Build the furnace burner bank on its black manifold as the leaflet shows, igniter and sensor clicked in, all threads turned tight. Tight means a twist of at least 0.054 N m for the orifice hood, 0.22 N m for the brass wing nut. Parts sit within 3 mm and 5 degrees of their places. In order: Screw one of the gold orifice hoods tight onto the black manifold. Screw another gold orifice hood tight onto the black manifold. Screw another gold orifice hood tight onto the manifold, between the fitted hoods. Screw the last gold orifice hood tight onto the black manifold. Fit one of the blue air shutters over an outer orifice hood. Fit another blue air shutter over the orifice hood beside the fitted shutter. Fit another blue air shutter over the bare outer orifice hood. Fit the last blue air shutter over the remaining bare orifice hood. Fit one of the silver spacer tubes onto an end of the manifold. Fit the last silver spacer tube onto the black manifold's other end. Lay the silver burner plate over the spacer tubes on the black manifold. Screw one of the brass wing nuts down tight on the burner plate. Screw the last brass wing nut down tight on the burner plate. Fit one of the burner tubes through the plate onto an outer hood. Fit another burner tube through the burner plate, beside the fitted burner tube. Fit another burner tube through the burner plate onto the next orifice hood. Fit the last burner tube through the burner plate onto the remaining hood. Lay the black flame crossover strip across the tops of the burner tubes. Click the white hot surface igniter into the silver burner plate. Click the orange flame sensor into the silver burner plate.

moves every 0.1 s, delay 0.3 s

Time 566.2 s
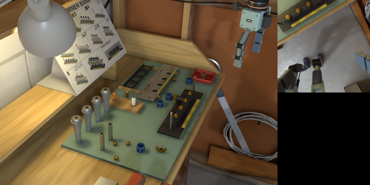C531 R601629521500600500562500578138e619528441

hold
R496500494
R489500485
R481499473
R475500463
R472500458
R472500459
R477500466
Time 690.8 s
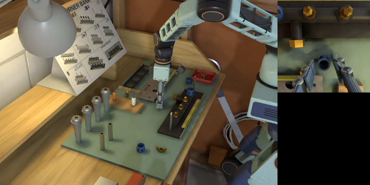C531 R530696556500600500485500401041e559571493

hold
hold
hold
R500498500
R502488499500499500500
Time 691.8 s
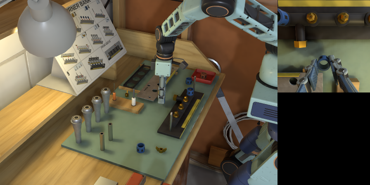C531 R532689555499600500485500401027e562567492

R540481492500495499500
R537499492500495499500
R523513495
R509519498
R502513500
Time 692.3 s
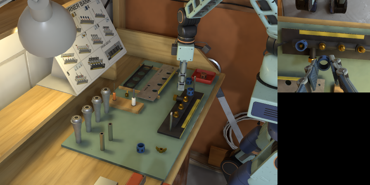C531 R552672552498600500494500400027e581549488

hold
hold
hold
hold
hold
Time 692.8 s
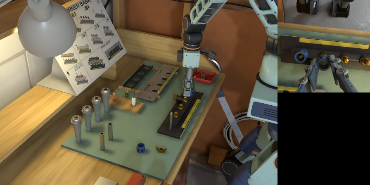C531 R556678551499600501495501400027e580549489

hold
R500507500
R500513500
R500514501
R500512501e490508501
R500510500
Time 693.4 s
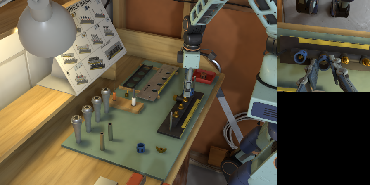C531 R556680551499600500495500400027e579549490

R500508499
hold
hold
hold
R500500500500500500513
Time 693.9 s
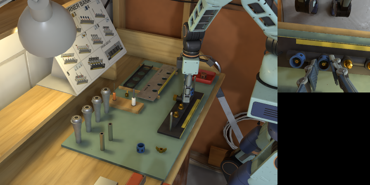C531 R556685551499600501495500400028e575553491

hold
hold
hold
hold
hold
R500488500
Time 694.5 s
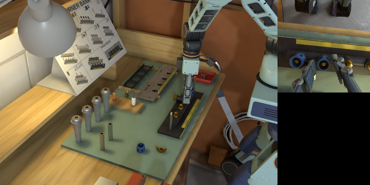C531 R556685551499600501495500400041e575553491

R499475499
R496462494
R490457488500499500500e532485480
R481465475500498500500e528494474
R473478464500497499500
R468491458500497499500
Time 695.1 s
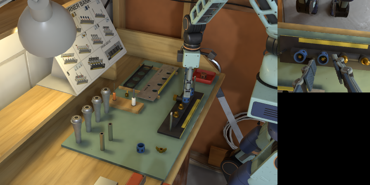C531 R555675550499600501495500400041e582548488

R466500455500497500500
R466505454499497500500
R466505455499497500500
R466505455499497500500
R466505455500497500500e497519482
